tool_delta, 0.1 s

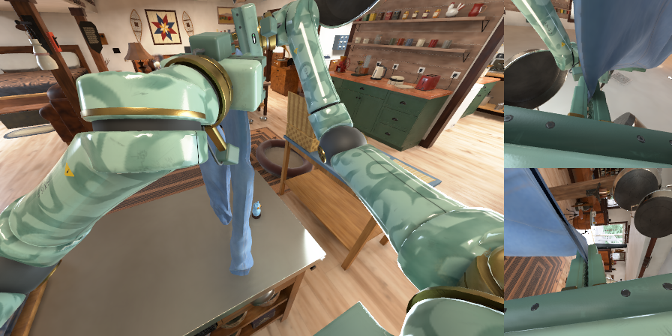R -101 38 494, -97 23 -8, -22 -97 -11, 4. L -15 39 327, 29 -9 95, -96 0 29, 4. Base. Head -26 37. Camera 1621, 0 60 80, 100 0 0

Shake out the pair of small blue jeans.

R506491521501501500496 L512515487500501500497 B500500500 E501500
